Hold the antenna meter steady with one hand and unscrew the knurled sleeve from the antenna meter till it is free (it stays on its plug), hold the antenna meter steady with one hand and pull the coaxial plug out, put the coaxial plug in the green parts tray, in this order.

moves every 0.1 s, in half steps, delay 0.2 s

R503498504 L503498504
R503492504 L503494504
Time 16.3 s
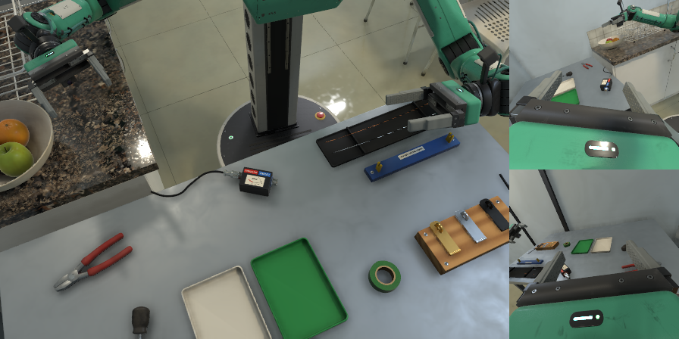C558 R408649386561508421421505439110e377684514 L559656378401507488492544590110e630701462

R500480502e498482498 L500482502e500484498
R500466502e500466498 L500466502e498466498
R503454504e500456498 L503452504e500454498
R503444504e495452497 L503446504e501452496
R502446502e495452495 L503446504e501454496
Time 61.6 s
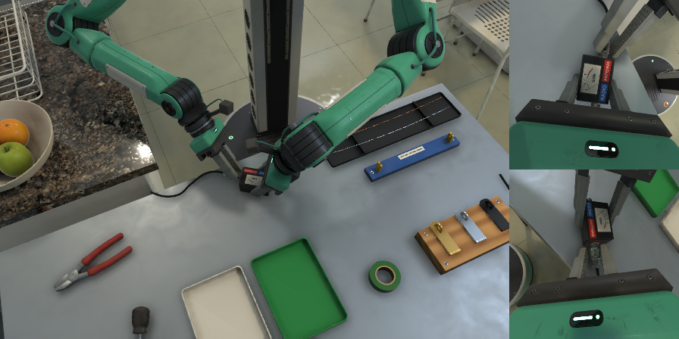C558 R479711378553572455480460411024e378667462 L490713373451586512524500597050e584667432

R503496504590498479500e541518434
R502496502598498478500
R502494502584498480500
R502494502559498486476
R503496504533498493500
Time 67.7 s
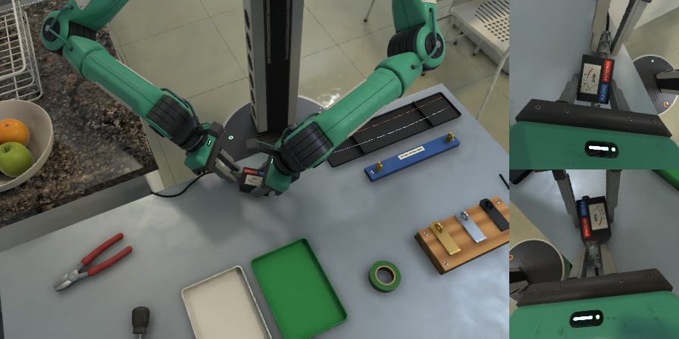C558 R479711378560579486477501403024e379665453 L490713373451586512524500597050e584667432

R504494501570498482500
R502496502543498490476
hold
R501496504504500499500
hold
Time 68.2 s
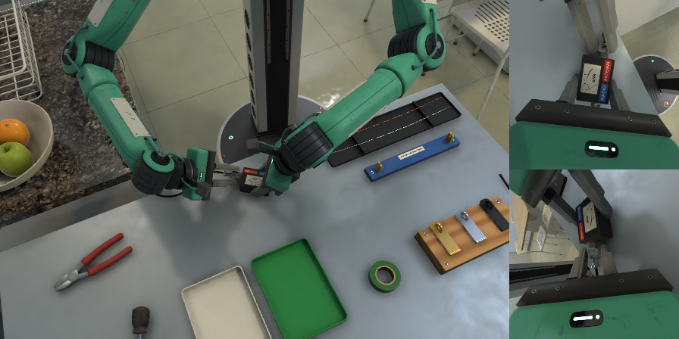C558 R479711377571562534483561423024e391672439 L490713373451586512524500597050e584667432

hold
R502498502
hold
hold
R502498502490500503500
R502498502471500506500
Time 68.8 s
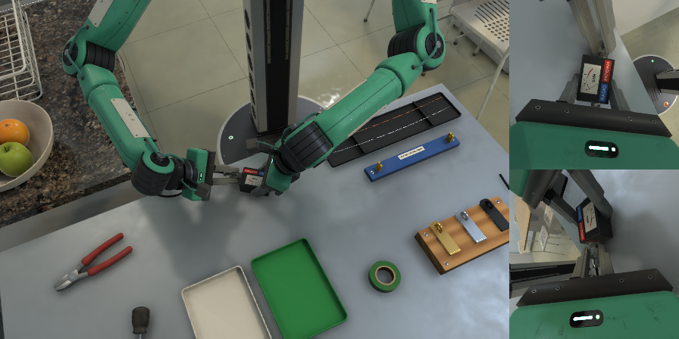C558 R479711378571562534483562423017e392672439 L490713373451586512524500597050e584667433

R501500504449500511500
R501500504431502516500
R501500504420500517500e455476553
R501500504418500517500
R500500502418500517500
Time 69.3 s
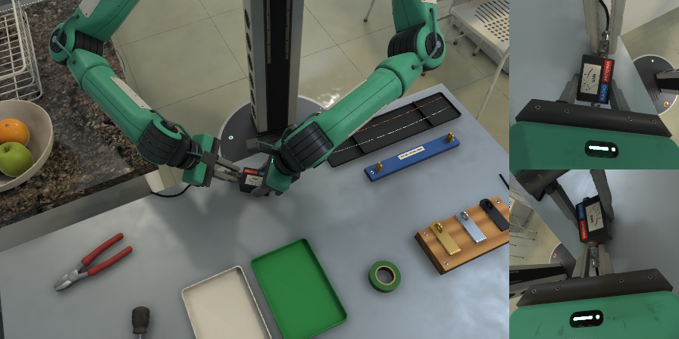C558 R479711378564577503478522405017e384667445 L490713373451586512525500597050e584667432

R501500504420500517500e488516570
R501498504430500516500
R501498504449500513500
R502498502469498508510
R502498502486498504507
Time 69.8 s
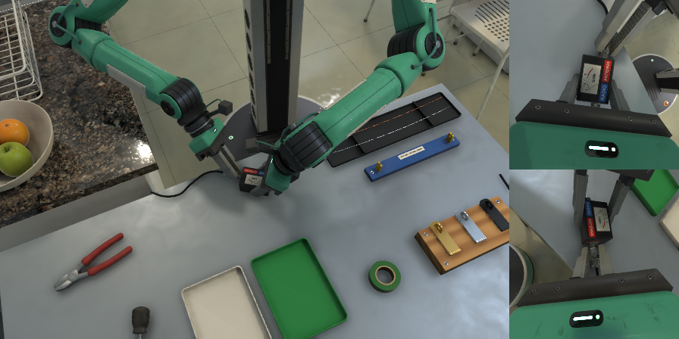C558 R479711378551569448480451415017e379669464 L490713374451587513525500597050e584667432

hold
hold
R500500502514500496500
R500500502539500491500
R500500500563500487500
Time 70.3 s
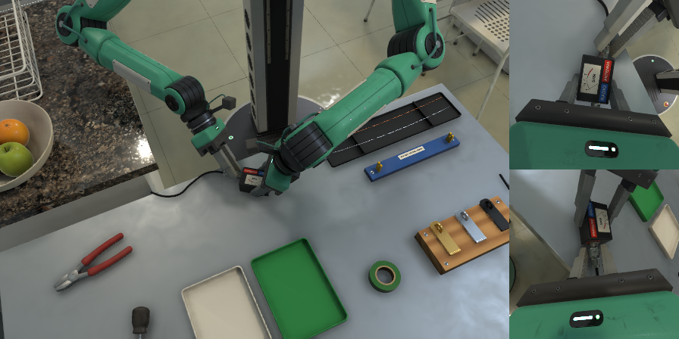C558 R479711378550565443482444419024e380672469 L490713373451586512524500597050e584667432

R500500500577500485500e507476420
R500498502584500482500e527504434
R503498504594498479500
R502496502602498476500
R504494501586498480500
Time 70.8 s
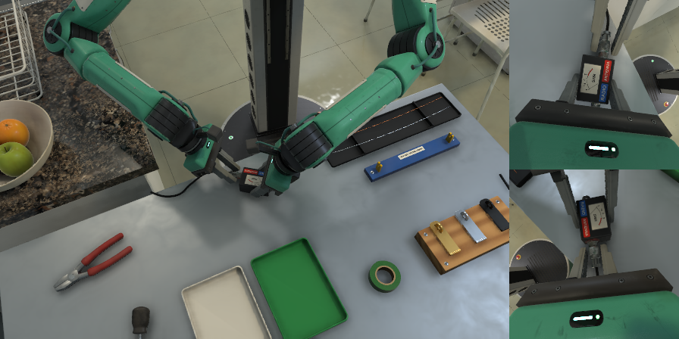C558 R478711378561579491477507403024e380666452 L490713373451586512524500597050e584667432

R504494501559498486476
R503496504531498494500
hold
hold
hold
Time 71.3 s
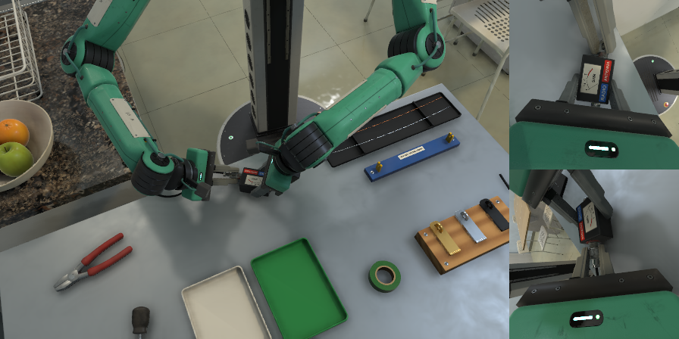C558 R479711378571562534483562423017e391671439 L490713373451586512524500597050e584667433

R501498504482500504500
R501498504461502509500e477492523
R501500504441502514500
R501500504428500516500
R500500502420500517500
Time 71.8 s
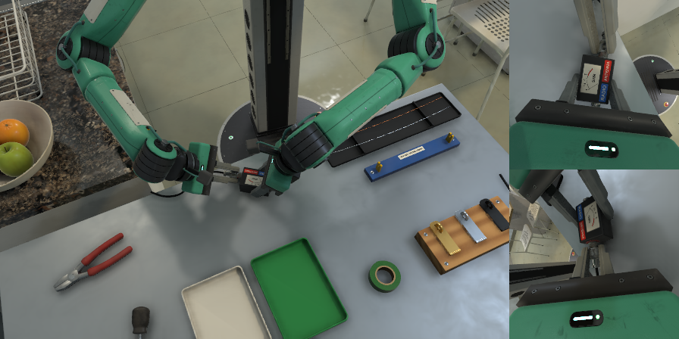C558 R479711378568571520480544413017e388670441 L490713373451586512524500597050e584667433

R500500502418500517500e464484558
R500500502418500519500
R501500504422500519500e494524575
R501498504437498515500
R501498504457498510510
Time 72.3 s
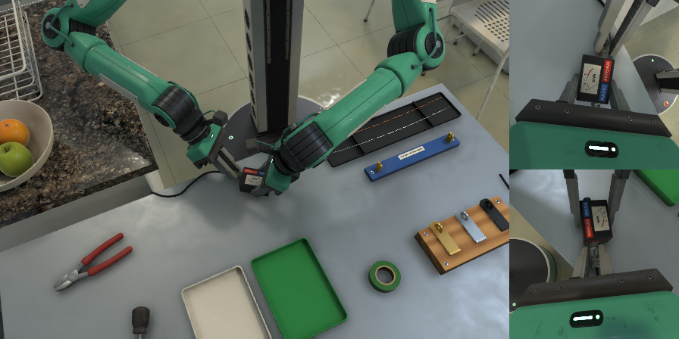C558 R479711378554575462478468408017e378665456 L490713373451586513525500597050e584667432

R503498504477500505507
hold
R500498502
hold
hold
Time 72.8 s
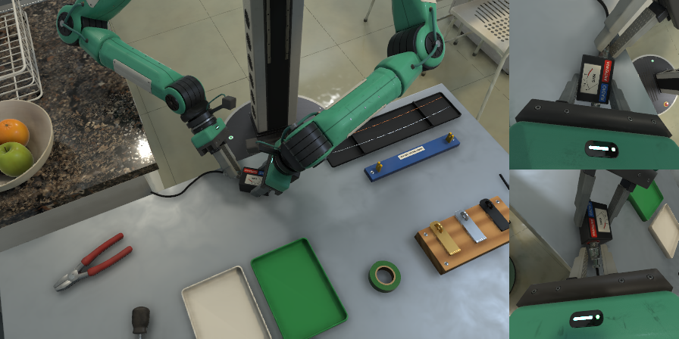C558 R479711378550565442481443420024e380672470 L490713373451586512524500597050e584667433

hold
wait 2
R502500502525498494500
R502500500555498488500
R499500496573500486500e496464414
R500500500580500483500e516492429
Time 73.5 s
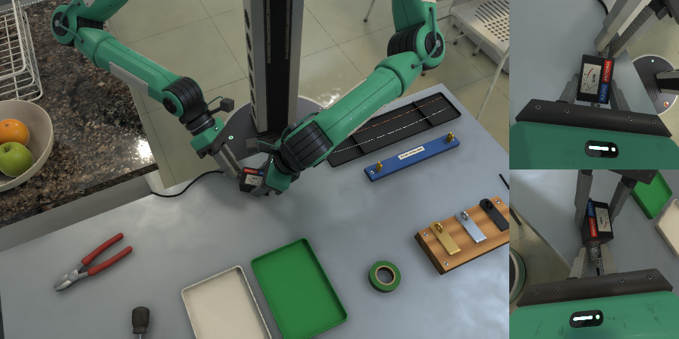C558 R479711378552570451480454413024e379669466 L490713373451587512524500597050e584667432

R501496504586500480500
R501496504596498479500
R502494502590498479500e560532435
R504492501567498485500
R505496503541498490476
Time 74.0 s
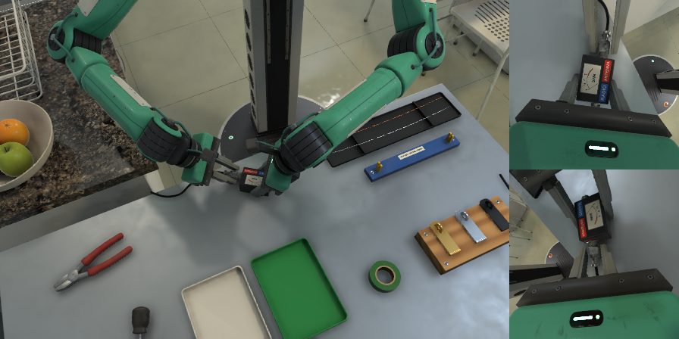C558 R478711378566574512479534408024e383667446 L490713373451586512524500597050e584667432

hold
R501498504504500499500
hold
R500498502490500503500
R500498502473500508500
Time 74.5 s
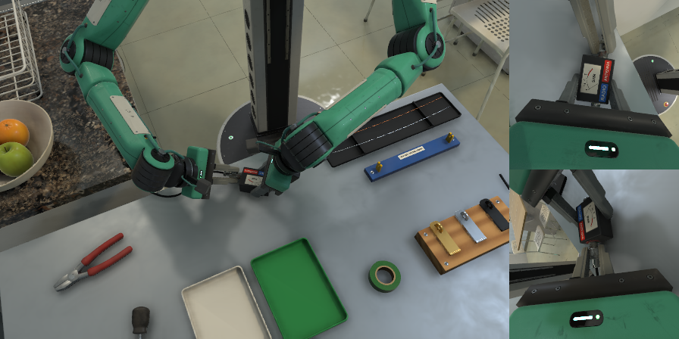C558 R479711378571564531483558421017e390671440 L490713373451586512524500597050e584667433

R500498502453500511500
R501500504435500515500
R501500504426500516500e458478548
R500500502424500517500
R500500502424500517500
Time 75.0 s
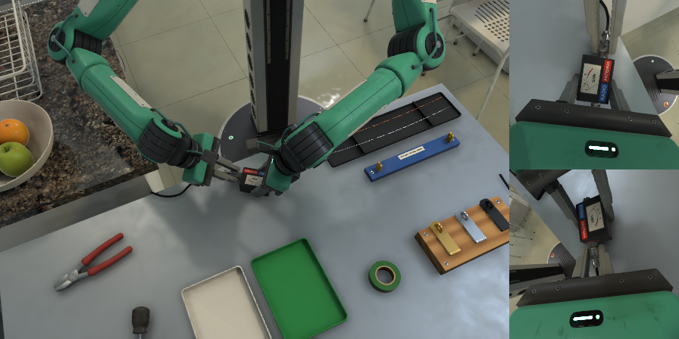C558 R479711378563577502478520405017e384667445 L490713373451586512524500597050e584667433

R500500502424500517500e487512564
R501498504435500515500
R501498504453500511500
R500498502471500506510
R500496502486500504507
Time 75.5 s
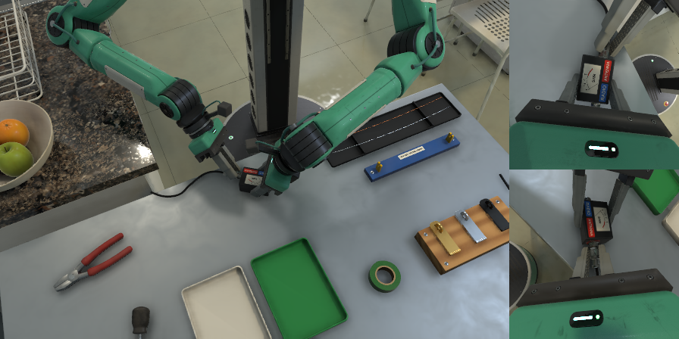C558 R479711378552570451480454413017e378667462 L490713373451586513525500597050e584667432

hold
hold
R502500502514500498500
R502500502537500493500
R500502502559500488500
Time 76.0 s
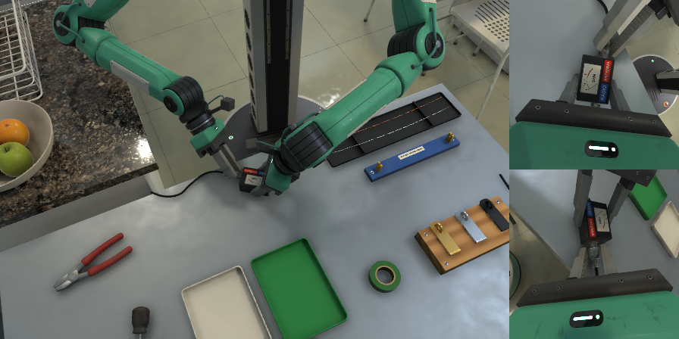C558 R479711378550567445481447417024e379670467 L490713373451586512524500597050e584667432

R500500500574500484500e506480428
R500498502582498481500
R503496504590498479500e544520435
R503496504594498479500
R505494503576498481500
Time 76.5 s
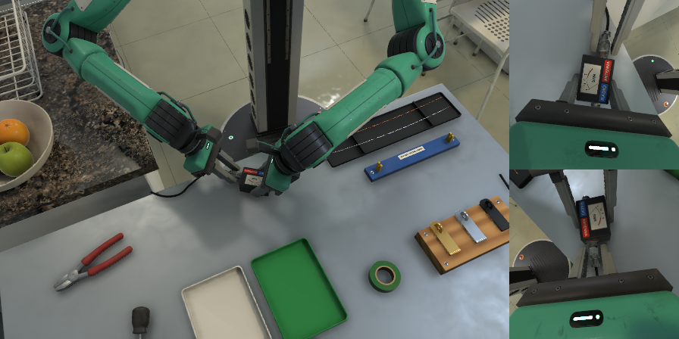C558 R478711378561579492477508403024e380665451 L490713373451586512524500597050e584667432

R502494502551498489476
R503498504527498494500
R503498504510500499500
hold
R500498502496500501500
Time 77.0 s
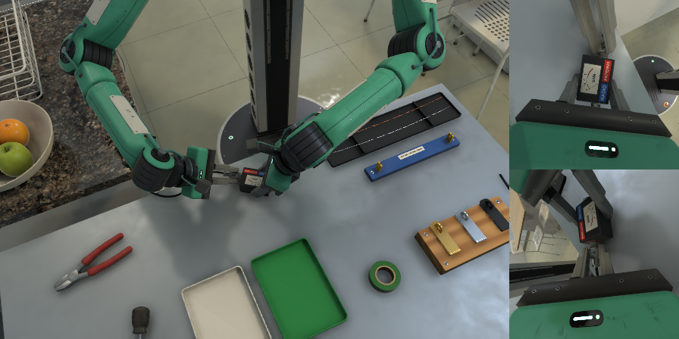C558 R479711378570564531483558421017e390670440 L490713373451586512524500597050e584667433

R500498502480500505500
R500498502463500509500
R500500502443500512500
R500500502430500516500e458480544
R501500504426502516500
